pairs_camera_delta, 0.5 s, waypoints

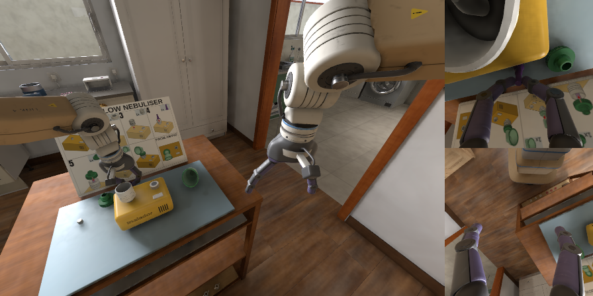R 137 96 398, 0 82 58, -100 0 1, 126, tips 0 -74 146, 0 74 147. L -330 124 603, -6 68 73, -96 15 -22, 9, tips 0 12 147, 0 -13 147. Base. Camera 511, 0 -81 -58

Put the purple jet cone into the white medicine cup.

R: position x=+0 y=+0 z=+0 | L: position x=+2 y=-39 z=-32 grip=-9 thumb thumb_x=+0 thumb_y=-10 thumb_z=-5 index index_x=+0 index_y=+16 index_z=-8 | base forward=+0 left=+0 turn_left=+0.0
